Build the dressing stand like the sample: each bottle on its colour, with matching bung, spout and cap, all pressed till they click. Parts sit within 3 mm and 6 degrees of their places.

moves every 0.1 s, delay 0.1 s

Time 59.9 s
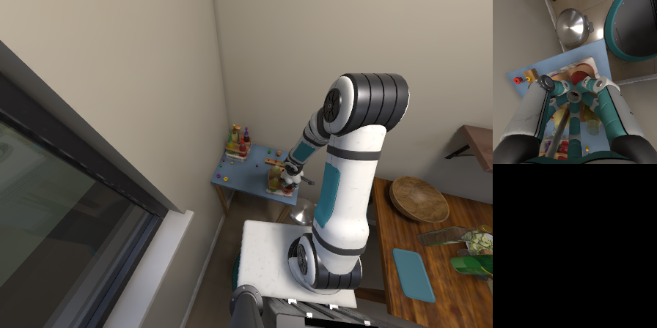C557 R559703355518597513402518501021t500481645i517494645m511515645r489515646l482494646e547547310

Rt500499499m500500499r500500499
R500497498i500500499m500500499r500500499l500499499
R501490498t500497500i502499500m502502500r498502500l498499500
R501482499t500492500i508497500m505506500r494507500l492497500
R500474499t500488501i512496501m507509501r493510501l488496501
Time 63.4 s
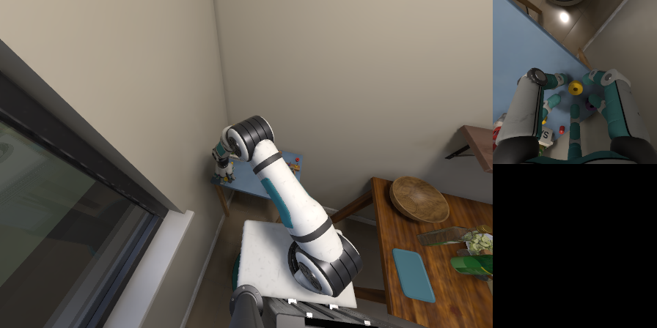C557 R466728373500600500413500550050t500468647i532490647m519527646r481527647l468490646e501583323

R500507499t500510500i490503500m494492500r506491500l510503500
R501504498t500508500i489503500m493491500r506491500l511504500
Rt500505500i495502500m497496500r503495500l505502500
Rt500504500i495502500m497496500r503496500l504502500
R502497499t500504498i495502497m497496497r504495497l505502497
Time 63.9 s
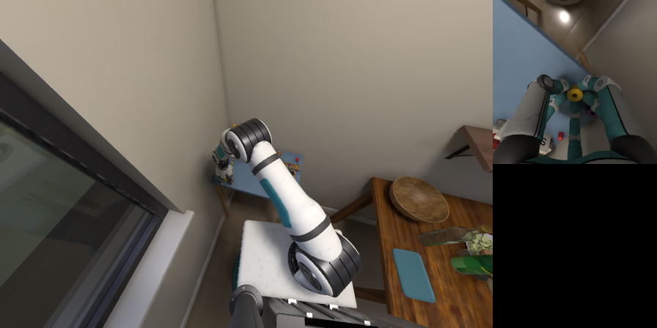C557 R465731373500600500413500550026t500479647i520493647m512517647r488517647l480493647e500586324

R505492500t500501500i499500500m499499500r501499500l502501500
R511486500t500503499i495501498m497496498r503496498l505502498
R520480500t500508496i489504494m493491494r507490494l511504494
R529475501t500512494i484505491m490486491r510486491l516505491
R538472502t500509495i487504493m492489493r508488492l513504492
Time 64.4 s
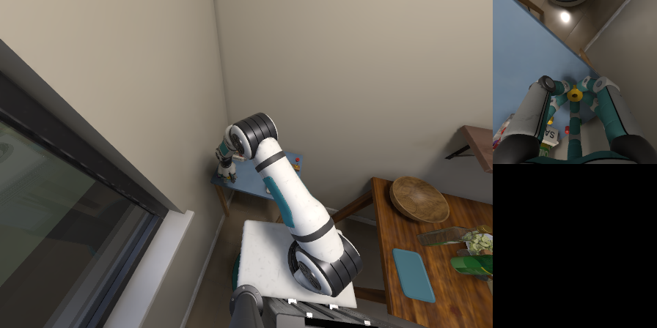C557 R472725373500600500413499550021t500482646i518495646m511515646r489515646l482494646e503581323

R544470502t500508496i488503494m492490494r508489493l512504494
R547468502i489503494m493491494r508490493l511505494
R548468502i489503495m493491495r507490494
R548468502t500507497r507491494
R548468502m493492495l510504495
